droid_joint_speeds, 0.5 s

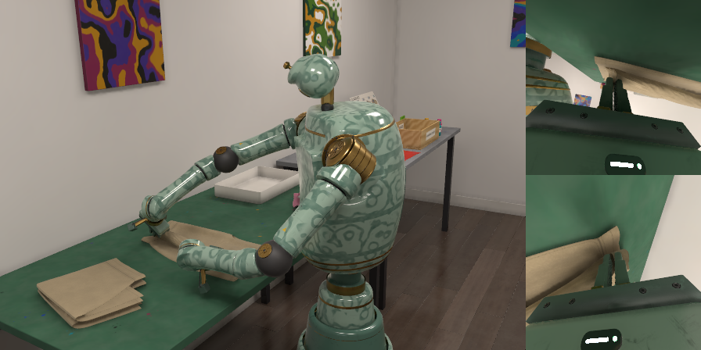R joints 80 10 -113 34 86 -97 27, 630 -337 46, 13 -71 -69, 63 -48 61, 7. L joints 49 19 -64 73 -103 94 -120, 375 -15 36, -53 -67 -52, 79 -62 0, 4. Torso joints 341. Base. Camera 443 1526 764, -11 -96 -27, -99 13 -3

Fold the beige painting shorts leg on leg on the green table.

[-0.01, -0.01, 0.00, -0.01, -0.03, 0.03, 0.01, 0.93, 0.02, 0.01, -0.02, -0.04, -0.01, 0.01, -0.04, 1.00, 0.000, 0.000, 0.000, 0.000]
